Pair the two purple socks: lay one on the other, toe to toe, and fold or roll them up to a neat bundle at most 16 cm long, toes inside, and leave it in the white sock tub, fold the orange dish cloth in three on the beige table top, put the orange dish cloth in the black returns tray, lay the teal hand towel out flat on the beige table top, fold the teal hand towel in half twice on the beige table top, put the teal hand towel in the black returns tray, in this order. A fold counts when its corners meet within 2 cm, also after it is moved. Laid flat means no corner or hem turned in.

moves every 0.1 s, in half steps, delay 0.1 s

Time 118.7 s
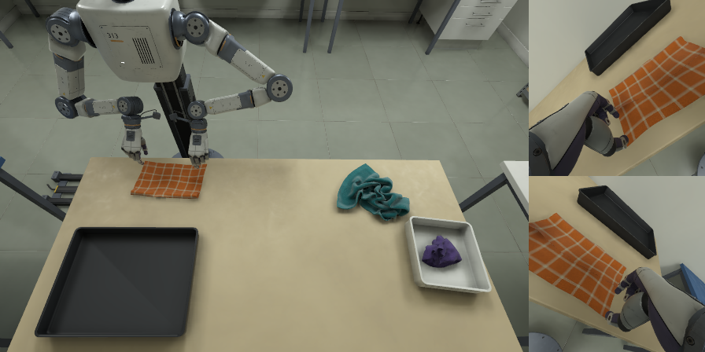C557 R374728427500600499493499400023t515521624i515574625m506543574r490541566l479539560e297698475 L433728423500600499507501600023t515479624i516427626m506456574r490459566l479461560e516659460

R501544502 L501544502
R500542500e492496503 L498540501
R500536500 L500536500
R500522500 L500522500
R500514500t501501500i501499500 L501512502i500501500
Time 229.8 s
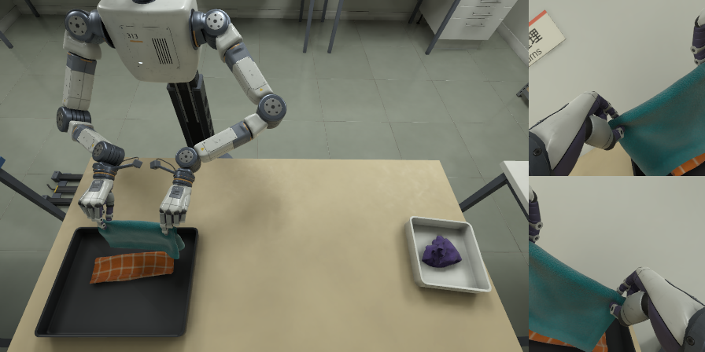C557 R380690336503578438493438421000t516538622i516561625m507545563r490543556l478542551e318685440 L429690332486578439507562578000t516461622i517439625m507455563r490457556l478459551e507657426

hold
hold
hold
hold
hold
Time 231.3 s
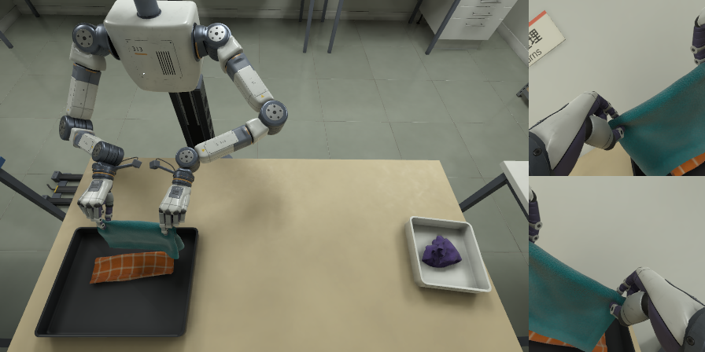C557 R379690336503578438493438422000t516538622i516561625m507545563r490543556l478542551e318693436 L429690332486578439507562578000t516461622i517439625m507455563r490457556l478459551e509663424

Le501506497
hold
hold
hold
hold
R497502467498498501500 L496500472498498501500
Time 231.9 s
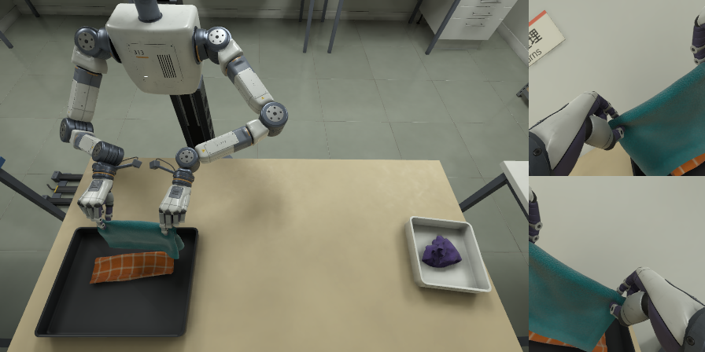C557 R380690336503578438493438422000t516538622i516561625m507545563r490543556l478542551e317695435 L429690332486578439507562578000t516461622i517439625m507455563r490457556l478459551e509664424

R493502432496496501500 L493500439496496499500
R490504404496494499500 L491502412496494499500
R488504392494492500500e520466459 L489504402496492499500e438500462
R489502389494492500500e527460455 L489504402494492500500e431498460
R490504391491492499500e535460454 L490504404492494501500e424500465
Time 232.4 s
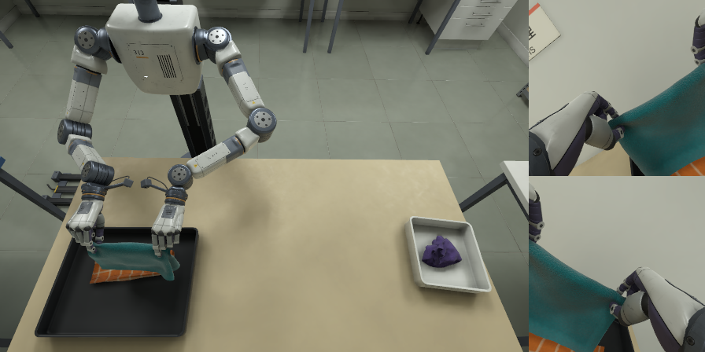C557 R378691315506576436497436423000t516538622i516561625m507545563r490543556l478542551e321690428 L427691313489576436503564577000t516461622i517439625m507455563r490457556l478459551e499665418

R492516397489494500500 L491516408490494501500e420508471
R492528405487496500500 L495526413487496500500
R496536423487498500500 L498536427487498500500
R498538439487500498500 L500540441487498500500
R501542461489500500500 L499544462489498500500
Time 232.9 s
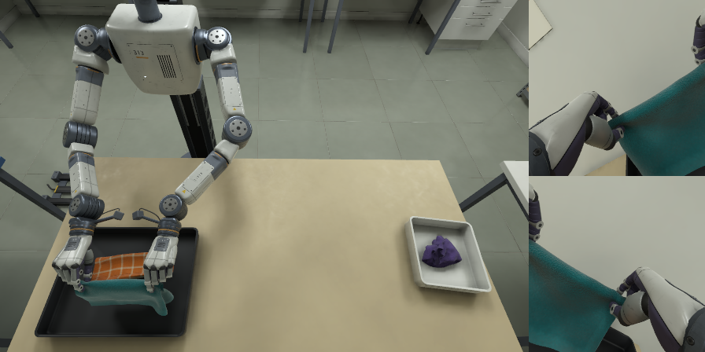C557 R376697291509570429500429430000t516539622i516561625m507545563r490543556l478542551e334683418 L425696291491570430500571571000t516461622i517439625m507455563r490457556l478459551e478667410

R502552495 L500552494
R502554525500500500500 L500552523500500500500
R499544545504500501500 L501544544504500501500e536526519
R498532556506500500500 L501532557506500500500e553520520
R499526564510500499500 L501526563509500501500e558516522
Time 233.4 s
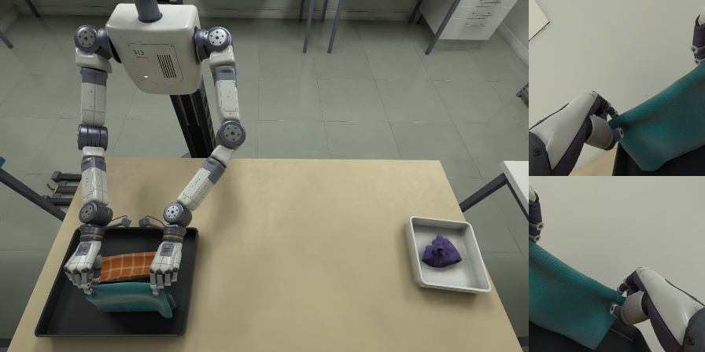C557 R376709294509570429500428430000t516539622i516561625m507545563r490543556l478542551e342688421 L425709294491570429500571570000t516461622i517439625m507455563r490457556l478459551e472674413

R502522565513500500500 L500524566513500500500
R501518563513500500500 L499518564513500500500
R501522563513500500500e451518530 L499520564513500500500
R500524561515500501500 L500522559515500501500i501515495
R500528555517500500500t501510497 L500530555517502500500
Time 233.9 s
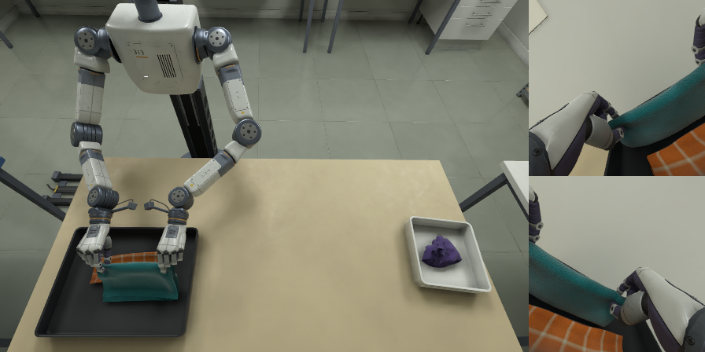C557 R376715311509577437500436423000t516538622i516560624m507545563r490543556l478542551e329695430 L425715311492577437500564577000t516462622i517439625m507455563r490457556l478459551e486678418

R499534547519500500500 L499534547517502500500t501490497e524498509
R499540540519500500500 L501538540519500500500
R499544534522500501500i503486495 L501542534521500499500
R500544530523498500500 L500544530523500500500i502515495
R502542525523498500500i502486495 L500544525523500500500t501488496
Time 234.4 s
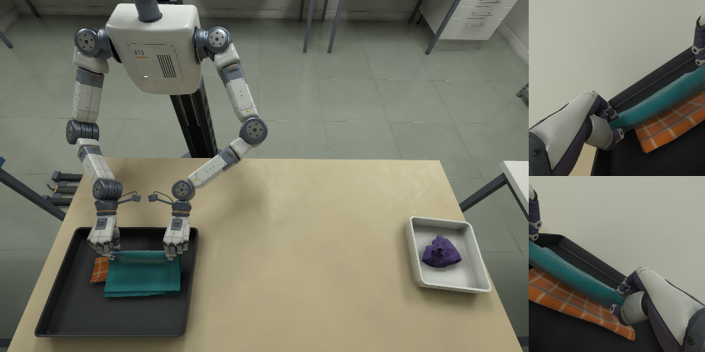C557 R376725323508587451500451413000t516538623i516560624m507545563r490543556l478542551e322698435 L425725323491587451500549587000t515463623i516440625m507455563r490457556l478459551e492679421

R500536517519500500500 L500538519521500499500
R499522509
R499506503504500501500t501512496 L499504503
hold
R500498500500500500500 L500500500
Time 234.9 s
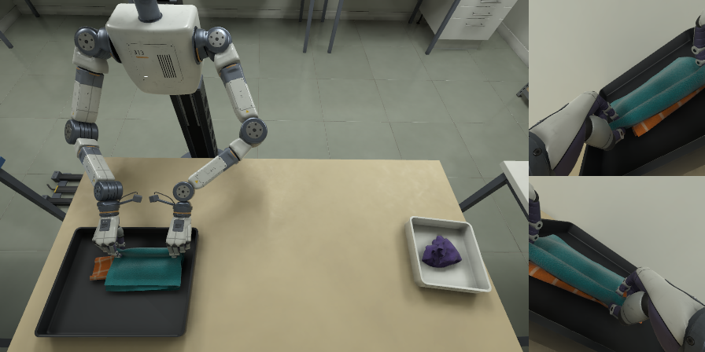C557 R376731327509592461500461408000t516537623i516559624m507545563r490543556l478542551e321697435 L425731326492592461500539592000t515464623i516441625m507455563r490457556l478459551e492679421

hold
hold
hold
L502500499
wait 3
R500500500502500499500 L500500500503500501500
L501500502504500501500
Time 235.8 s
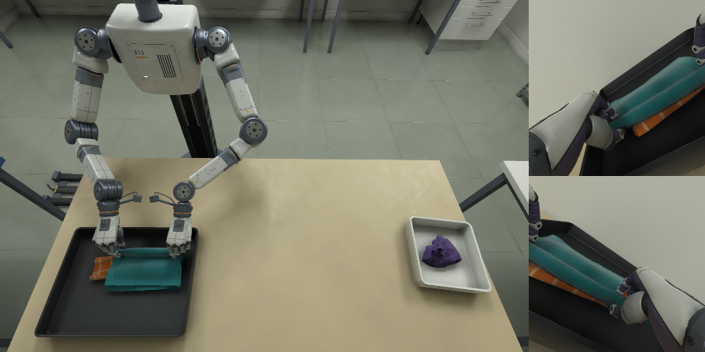C557 R376731327509592461500461408000t516537623i516559624m507545563r490543556l478542551e321697435 L425731326491592461500539592000t515464623i516441625m507455563r490457556l478459551e492679421

R501500502503500501500 L501498502
R499500504504500501500 L499498503502500499500i502514495
Rt500508497i501490497m500500502r500499502l500499501 L499498504504500501500t501491498i502510497m500500502r500501502l500501501
R499498503504500499500t499499500i500499500m500499507r500499504l501498505 L499498504504500501500t501500500i500501499m500501504r500502506l501502505
R501498502504500501500t499493501i499505501m500500507r500497507l501497506 L501500502504500499500t500506501i499495501m500501509
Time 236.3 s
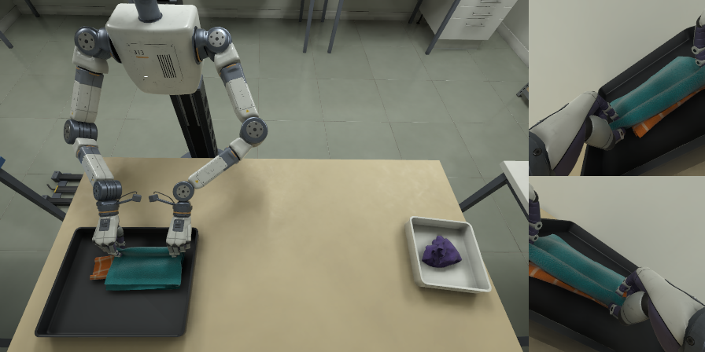C557 R376731327509593464500464407001t516536623i516559624m507545564r490543557l478541551e321696434 L425731327491593464500536593001t515464623i516441625m507456564r490458557l478459552e492678421

R501498502t499490501i499508501m499499508r500498507l501499506 L501500502504500499500t500509501i499492501m500501506
R501500504504500501500t499491501i499508501r500499505l500500504 Lt499509501i499492501r500500502l500500502
R499500504t500493500i500507500m500499504r500500502l500500503 L499498504503500501500t500507500i500494500m500500502r500500502l500500502
R499498503504500499500i500504500m500500502r500500502 L499498504504500501500r500500502
R499498503t501496500i500504500 L501498502504500501500t500503500i500497500m499500502r500500502l500500502
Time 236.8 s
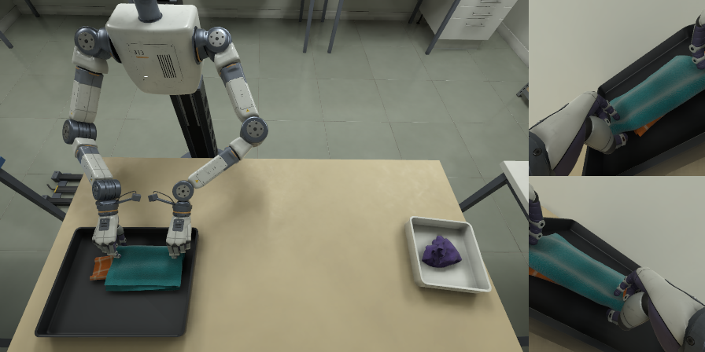C557 R376731328509594467500467406017t515524624i515569625m506543574r490540565l479539559e321696433 L425731328491594467500533594017t515476624i515431626m507457572r490459563l478461557e492677420

R501498502503500501500 L501500502t500503500i500497500m499500502r500500502
R501496504504500501500i500502500 L501496504502500499500i500497500r500500502e502488495
R501478504t500499500 L499478504502500499500l501500501
R499458504i500501500 L499456504t500501500
R497444510e480482490 L501444510503500501500
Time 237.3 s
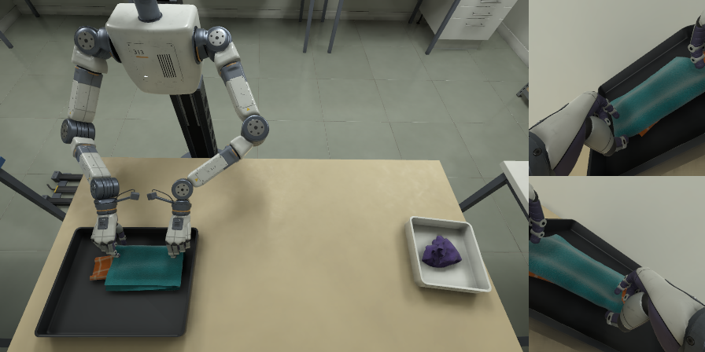C557 R376728329509595469500469405022t515521624i515572625m506543574r490540566l479539560e320695433 L425728329491595469500531595022t515479624i515427626m506457574r490459566l479461559e493674419

R495440517502500499500 L505438515504500501500
R485442531511500500500 L515442531510500499500
R475446545517500500500 L524448545516500499500
R472458548517500500500 L527460548519500500500
R477472542517500500500 L523472541515500501500e535470509
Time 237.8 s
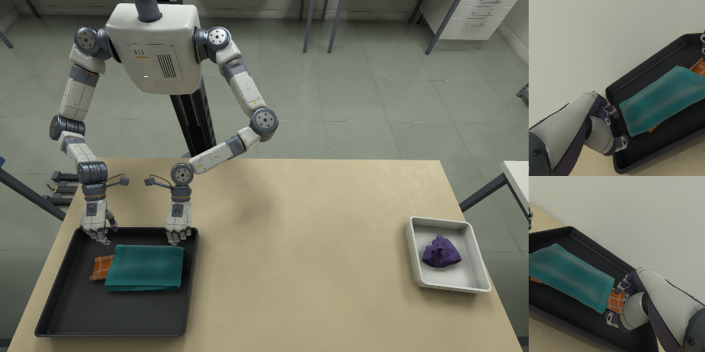C557 R372713337509597477500477403022t515521624i515573626m506543574r490540566l479539560e313690432 L429713337492597477500523597022t515479624i515427626m506457574r490459566l479461559e501667420

R485486524 L515486524511500500500
hold
hold
hold
hold
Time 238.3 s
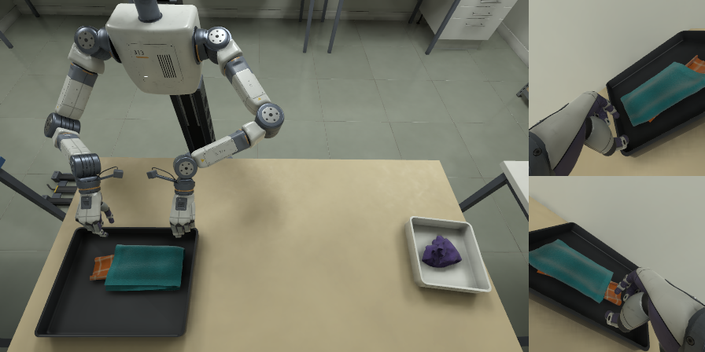C557 R370711342509598483500483402022t515521624i515573626m506543574r490540566l479539560e309688433 L432711341491598483500517599022t515479624i515427626m506457574r490459566l479461559e506663421

hold
hold
R502498499 L500500500
hold
hold
hold
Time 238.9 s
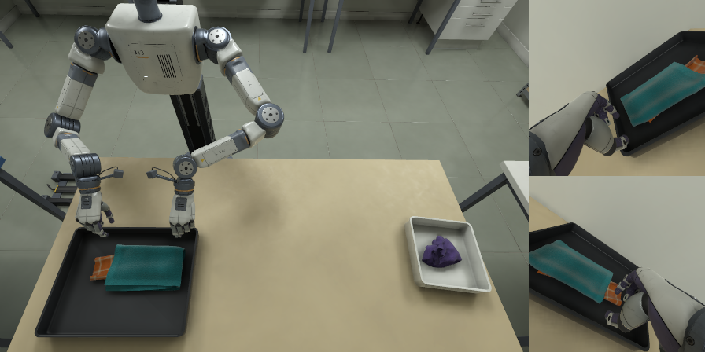C557 R370710342509598483500483402022t515521624i515573626m506543574r490540566l479539560e309688432 L432710341491598483500517599022t515479624i515427626m506457574r490459566l479461559e505663421

R499510484496484501500
R499518466492470503500
R496524459488464502500
R498524458488462502500
R499524460488462502500
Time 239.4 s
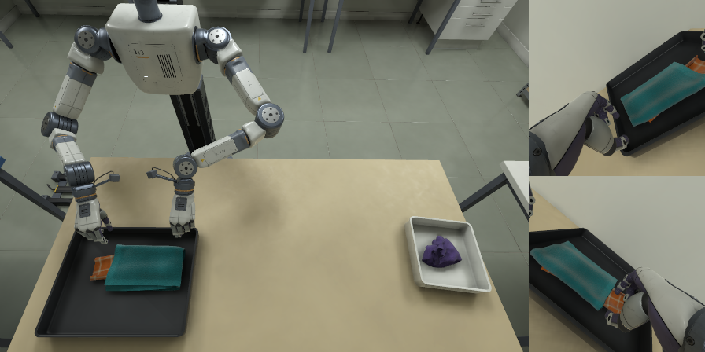C557 R370714335511597479520477405022t515521624i515573626m506543574r490540566l479539560e308686432 L432710341491598483500517599022t515479624i515427626m506457574r490459566l479461559e506663421

R499522460489464500500
R497522461489464498500
R496522459489464498500
R496528459489464498500
R498530463489466498500
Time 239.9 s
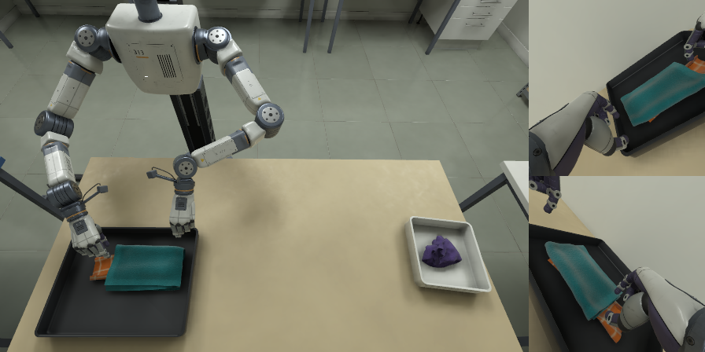C557 R370720324519595475550468419022t515521624i515573626m506543574r490540566l479539560e308681428 L432710341492598483500517599022t515479624i515427626m506457574r490459566l479461559e506663421

R499536473490476497500
R500542483493484498500
R500548494
R499546498
R500530500
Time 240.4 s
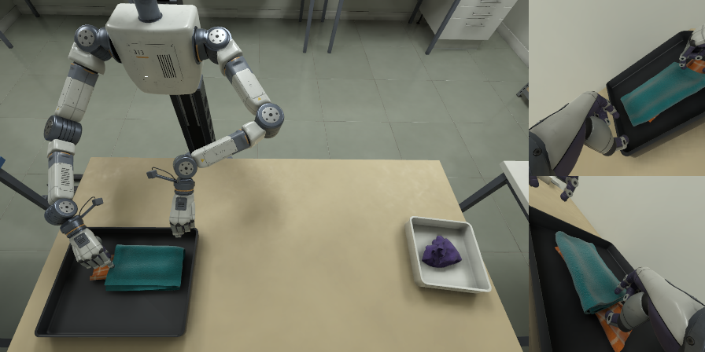C557 R370731319525593473562463430022t515521624i515573626m506543574r490540566l479539560e316683424 L432710341491598483500517599022t515479624i515427626m506457574r490459566l479461559e505663421

Rt500499500
R500502500501504502500
R501502497503508503500t500497500i500502500e492490496
R501500496503510503500
R501500496503510503500t500496501i500503500
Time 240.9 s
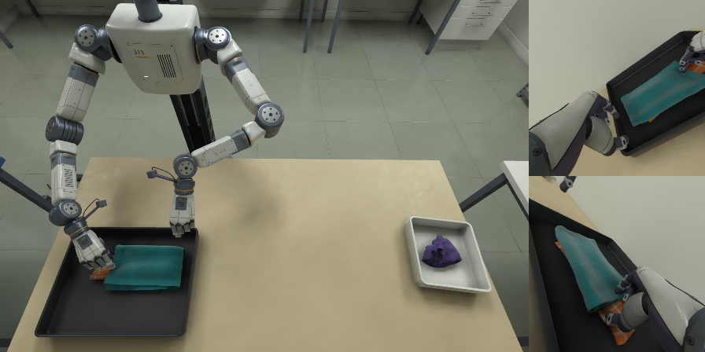C557 R370733318522594473559465427024t515519624i515574625m506543574r490540566l479539560e317682423 L432710341491598483500517599022t515479624i515427626m506457574r490459566l479461559e505663421

R501502496503510501500t500496501i499503500
R502500495503510501500t500495500i499504500
R501500496503510503500
R501500496503510503500i500503500
Rt500499500
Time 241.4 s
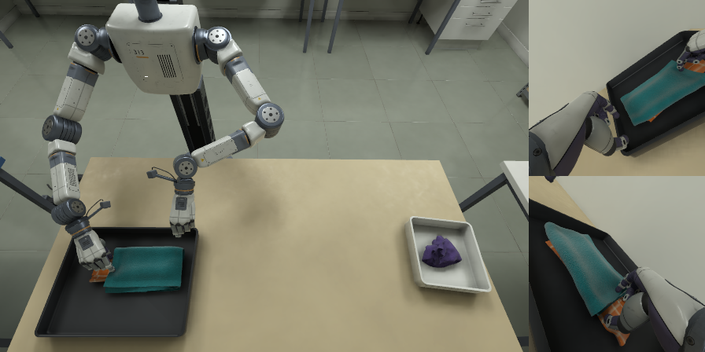C557 R370733317518595474553468421032t515514624i515578625m506543574r490540566l479539560e317681422 L432710341491598483500517599022t515479624i515427626m506457574r490459566l479461559e506663421

Rt500502500
Ri500500499
Ri500499500
hold
Ri500499500
R500502500i500499500
R500504500i500499500
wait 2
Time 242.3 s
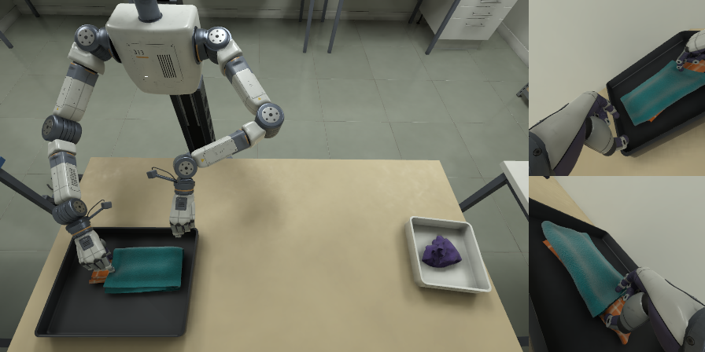C557 R370733317517595474552468421029t515516624i515577625m506543574r490540566l479539560e317681422 L432710341491598483500517599022t515479624i515427626m506457574r490459566l479461559e506663421

hold
R499500498500502500500t500499500i499501500
R499500496500506500500t500497500i499502500
R501500496500508500500i500503500
R501500496500508500500t500497500i500504500
R501500497500506500500i500504500
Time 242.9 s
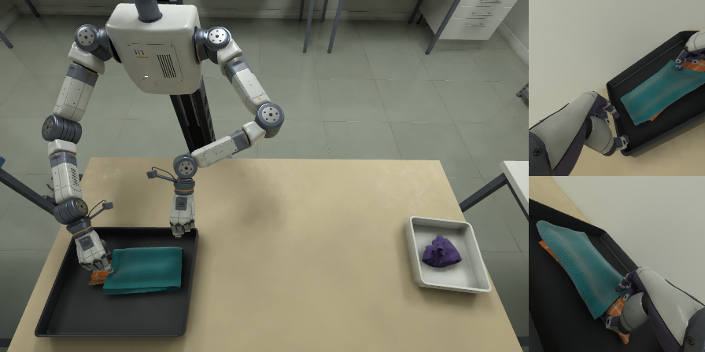C557 R370733317516595473549468419032t515514624i515580625m506543574r490540566l479539560e317681422 L432710341491598483500517599022t515479624i515427626m506457574r490459566l479461559e506663421

R501500496500506500500t500497500i500504500
R501500496500506500500t500498500i500503500
R501500496500506500500t500497500i500504500
hold
R501500497503504501500t500498500i500504500
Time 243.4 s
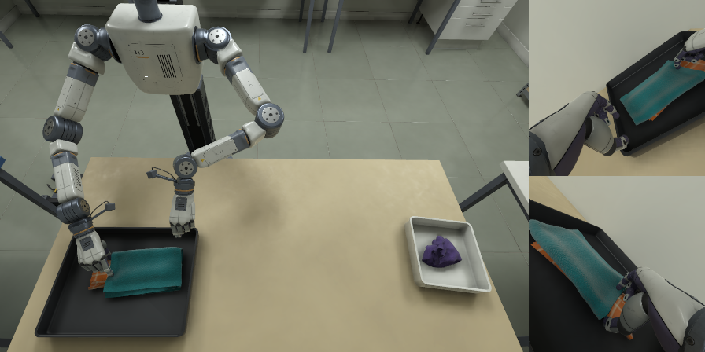C557 R370733316515595472545468416039t515510624i515585625m506543574r490540566l479539560e318681422 L432710341491598483500517599022t515479624i515427626m506457574r490459566l479461559e506663421

R501500496503506501500
R501498496500506500500t500498500i500503500
R499500496500506500500
R499500496503506501500t500497500
R501500496503506501500
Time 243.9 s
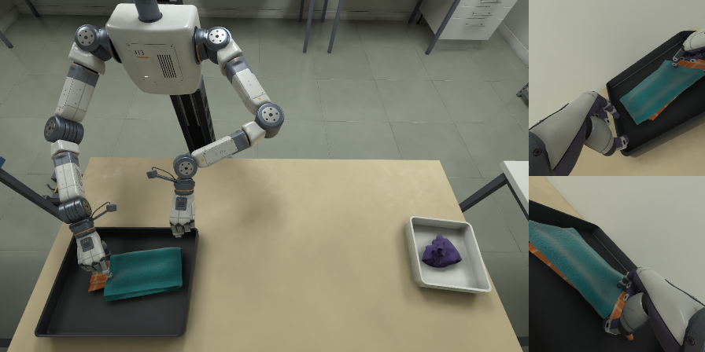C557 R370733315513595472541469414043t515508624i515589625m506543574r490540566l479539560e319682422 L432710341491598483500517599022t515479624i515427626m506457574r490459566l479461559e506663421

Ri500499500
R501500497500502500500
Ri500498500
Ri500499500
hold
R498496501 L497502497
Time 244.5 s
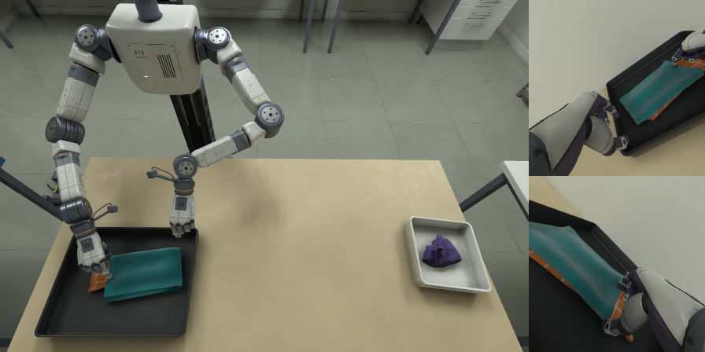C557 R370733314512595473539470413045t515506624i515588625m506543574r490540566l479539560e320682422 L432710341491598483500517599022t515479624i515427626m506457574r490459566l479461559e506663421

R496482501e487488498 L482504485503500501500
R492466503i500498500 L466506469505498502500
R488460502502502499500t500505500i500493500m500500499r500500499l500501499 L455506461506496504500
R487462500504504499500t501510500i501489500m500500497r500500497l501500497 L451508456508496504500
R482468490509510497500t500503500i500496500m500500501r499500500l501500500 L441508446508496506500
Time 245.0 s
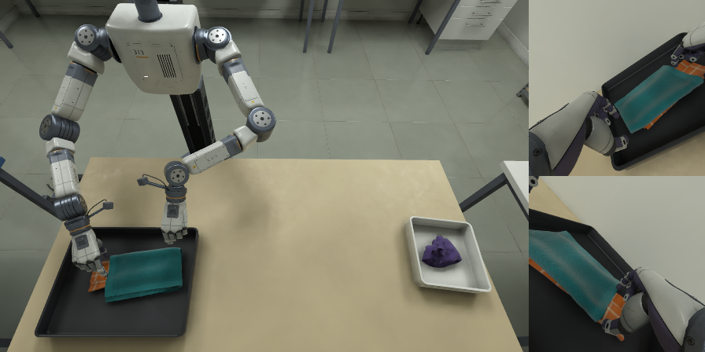C557 R368726315512596473538471412040t515508624i515583625m506543574r490540566l479539559e316679422 L424712335490599487498513599022t515479624i515427626m506457574r490459566l479461559e498664417

R477478483513514495500t500508500i500495500m500500501r500500501l500500501 L429510436510494505500
R473484478516518492500t500509500i500495500 L421514430511492507500
R471484476516520490500t500510500i500490500 L419514426511492507500
R474484479514520491500t500510500i500489500 L428512434508494506500
R480486484511516494500t500502500i500497500 L439510447508494504500
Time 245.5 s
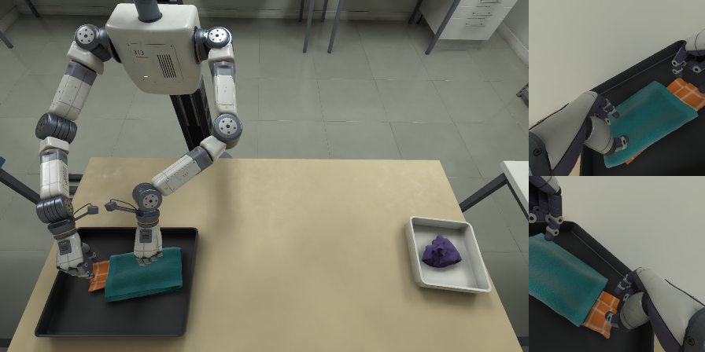C557 R362721310515597483523480405021t515521625i515572625m506543574r490540566l478539560e318675418 L405715318485599496492503600022t515479624i515427626m506457574r490459566l479461559e470663408

R488492491508510497500t501508498i501492498m500500498r500500498l500500498 L466504469503496503500
Rt500501500i500498500m500500501r499500500l501500500 L488500489
R502500499500500500500t500507499i500493499m500500499r500500499l501500499
Rt499500501i499500501m500500501r500500501l500500501 L502500499
Rt500504499i500497499
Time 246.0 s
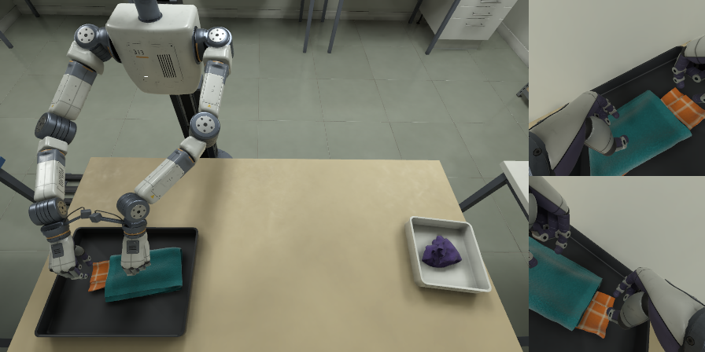C557 R360719309517598487517484403010t515529624i516564625m506543573r490540565l479539559e320672416 L399716313483598498490500599022t515479624i515427626m506457574r490459566l479461559e452660406

R498500501t500499500i500501500l500500501
Rt500499500i500502500
hold
Ri499501501 L498500501
L498500501
